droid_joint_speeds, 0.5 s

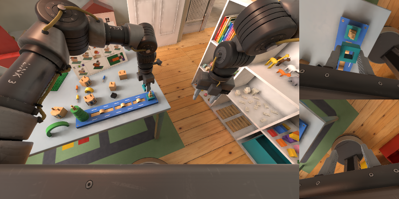R joints 122 35 -113 134 -70 16 22, 401 -230 232, 0 0 -100, -27 -96 0, 58. L joints 102 -2 -115 77 -68 17 -77, 556 18 130, 0 0 -100, -92 -40 0, 39. Torso joints 677. Base. Head 0 55. Camera 122 -1 622, 57 0 -82, 0 -100 0

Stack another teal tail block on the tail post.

[0.00, 0.01, 0.00, 0.00, 0.00, 0.00, -0.01, 0.48, -0.05, -0.11, -0.05, -0.16, 0.03, 0.04, -0.11, 0.73, 0.000, 0.000, 0.000, 0.000, 0.00, 0.00]
